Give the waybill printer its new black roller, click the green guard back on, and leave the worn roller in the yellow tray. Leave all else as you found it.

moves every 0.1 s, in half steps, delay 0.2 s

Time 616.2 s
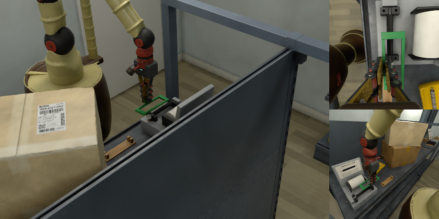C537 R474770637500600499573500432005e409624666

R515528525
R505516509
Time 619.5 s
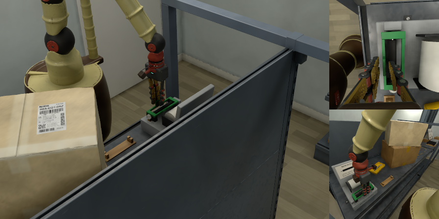C537 R483781646500600500573500431022e420630666

R491440505
R489432508
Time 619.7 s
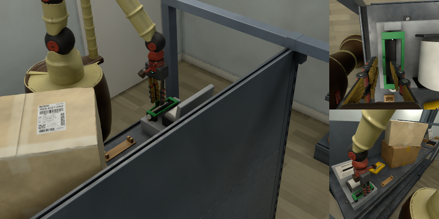C537 R483779646500600500573500431032e418629666

R485422513
R482424516
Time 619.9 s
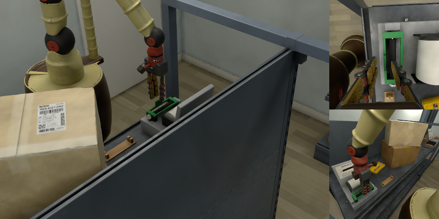C537 R482771647500600500573500431033e411625669

R483438512
R488460507
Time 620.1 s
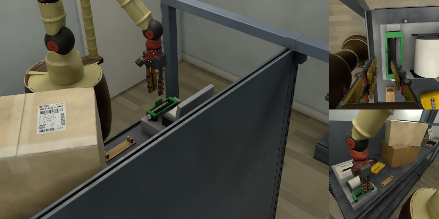C537 R481765648501600500573500431033e408623670

hold
hold
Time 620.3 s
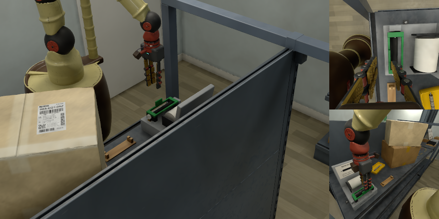C537 R479758650501600500573499431033e402621672

R498498499
hold
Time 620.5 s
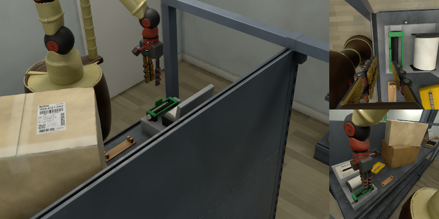C537 R479757650500600500573500431033e401620672

hold
hold
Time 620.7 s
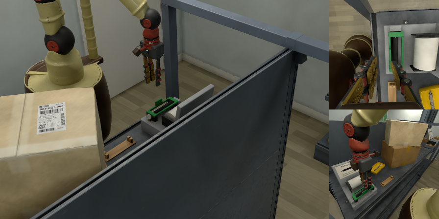C537 R479757650500600500573500431033e401620672

R493496501
R493496501
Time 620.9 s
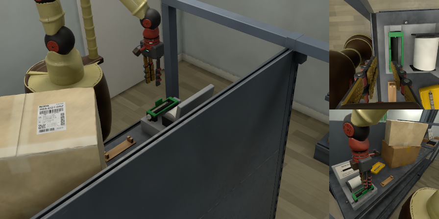C537 R479757650500600500573500431033e401620672

hold
hold
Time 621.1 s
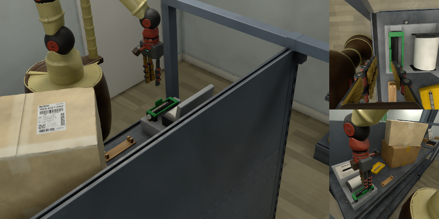C537 R479756650500600500573500431033e401620672

hold
hold
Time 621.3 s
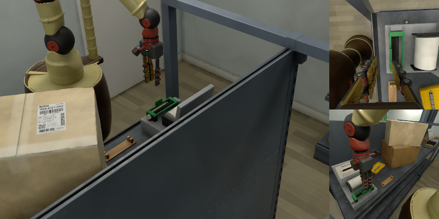C537 R478756650500600500573500431033e401620672

hold
hold
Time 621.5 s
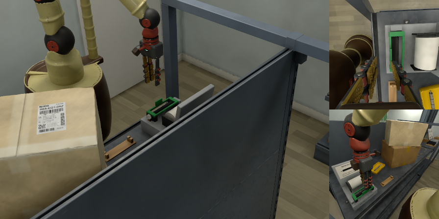C537 R478756650500600500573500431033e401620672

hold
hold
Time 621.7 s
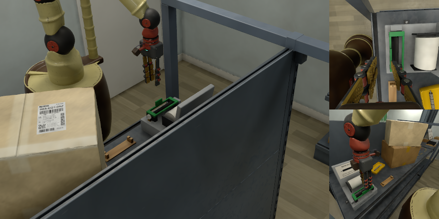C537 R478756650500600500573500431033e401620672

hold
hold
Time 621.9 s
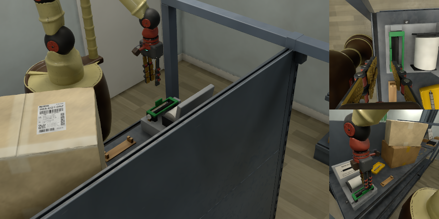C537 R478756650500600500573500431033e401620672

done
